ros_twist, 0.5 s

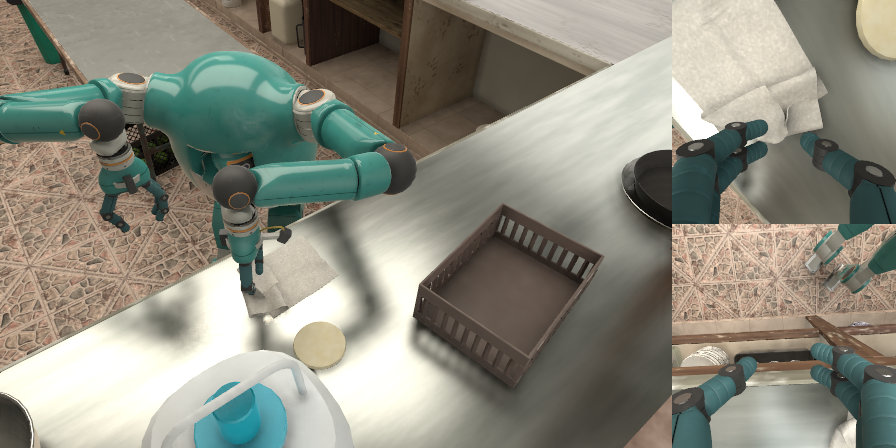R 425 -72 112, 0 0 -100, -70 71 0, 50, tips 0 -34 146, 12 33 147, -12 33 147. L 503 177 63, 0 -1 -100, 98 18 0, 30, tips 0 24 145, 12 -23 146, -12 -23 146. Camera 1064 426 816, -69 -11 -71, -15 99 0

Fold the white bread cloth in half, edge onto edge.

right_twist: {linear: {x: 0.000, y: 0.000, z: 0.000}, angular: {x: 0.00, y: 0.00, z: 0.00}}
right_gripper: {position: 0.050}
right_thumb: {thumb_x: 0.000, thumb_y: 0.000, thumb_z: 0.000}
right_index: {index_x: 0.000, index_y: 0.000, index_z: 0.000}
right_middle: {middle_x: 0.000, middle_y: 0.000, middle_z: 0.000}
left_twist: {linear: {x: 0.000, y: 0.001, z: -0.063}, angular: {x: 0.00, y: 0.00, z: 0.00}}
left_gripper: {position: 0.030}
left_thumb: {thumb_x: 0.000, thumb_y: 0.000, thumb_z: 0.000}
left_index: {index_x: 0.000, index_y: 0.000, index_z: 0.000}
left_middle: {middle_x: 0.000, middle_y: 0.000, middle_z: 0.000}
